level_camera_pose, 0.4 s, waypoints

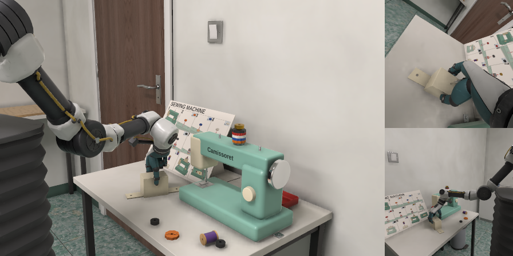R -136 500 1244, 0 100 0, -34 0 94, 53, tips 15 14 124, 24 82 125, 6 82 125, -9 40 60, -20 40 55. Base. Camera 559, 0 24 97, 100 -1 0
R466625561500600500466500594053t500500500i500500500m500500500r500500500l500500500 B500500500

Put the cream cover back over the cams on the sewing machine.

R466620560500600500466500594038t501522496i499488499m500488498r500500497l500500498
